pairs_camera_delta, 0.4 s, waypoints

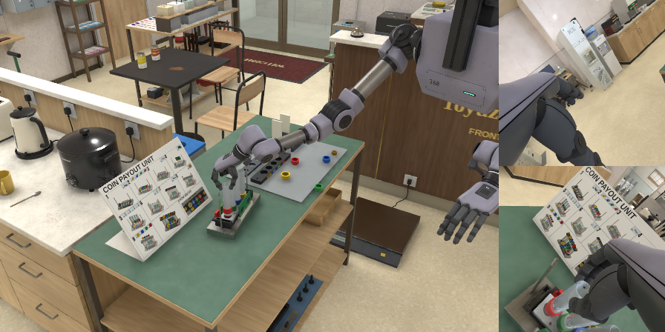R -86 73 1619, 3 85 53, -99 -5 13, 21, tips 15 29 124, 22 64 125, 5 65 125, -12 43 56, -28 40 51. L 520 161 1122, -26 89 36, 74 -5 67, 96, tips 15 12 123, 26 -105 124, 5 -106 125, -16 -106 122, -40 -102 103. Base. Camera 1116, -3 -84 -53

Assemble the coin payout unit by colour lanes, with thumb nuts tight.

R: position x=+0 y=+6 z=+4 rotation rx=-0.5 ry=-0.3 rz=+0.4 grip=-15 thumb thumb_x=+2 thumb_y=+16 thumb_z=-5 index index_x=-1 index_y=-9 index_z=-2 middle middle_x=+0 middle_y=-8 middle_z=-3 ring ring_x=+0 ring_y=+0 ring_z=+0 little little_x=+0 little_y=-1 little_z=+0 | L: position x=+0 y=+0 z=+0 | base forward=+0 left=+0 turn_left=+0.0
